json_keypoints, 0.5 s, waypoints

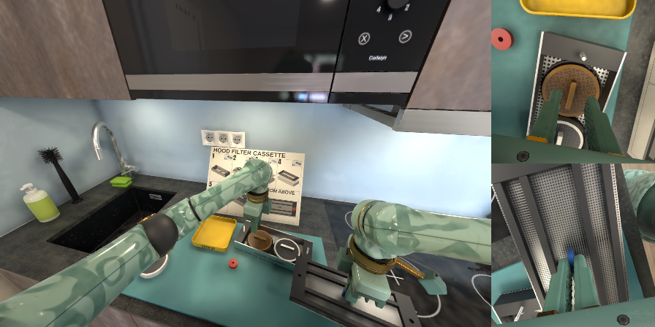R 390 -159 114, -1 -2 -100, -99 16 1, 5. L 546 86 95, 0 -1 -100, 99 -16 0, 27. Base. Camera 141 22 538, 87 22 -45, 24 -97 0
{"right": {"points": [391.3, -157.4, 233.5, 402.5, -161.5, 113.5, 377.8, -157.4, 113.6]}, "left": {"points": [545.9, 86.4, 214.8, 568.9, 82.1, 94.8, 522.4, 89.4, 94.8]}, "base": [0.0, 0.0, 0.000]}

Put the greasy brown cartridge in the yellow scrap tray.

{"right": {"points": [390.1, -157.5, 235.2, 400.5, -161.4, 115.3, 380.5, -158.2, 115.2]}, "left": {"points": [542.3, 72.9, 178.8, 564.5, 69.0, 58.9, 521.0, 76.3, 58.7]}, "base": [0.2, -0.2, 0.000]}
